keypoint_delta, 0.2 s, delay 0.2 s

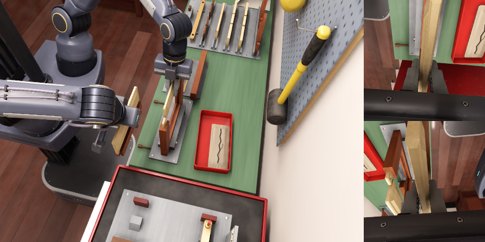R -138 672 428, 10 90 43, -97 0 22, 14. L -13 727 574, -5 97 -22, 97 0 -23, 13. Base. Camera 972, 2 85 53, 100 -3 0

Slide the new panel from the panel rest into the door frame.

R500499500487501503513501497 L499511497488499503514499497 B500500500
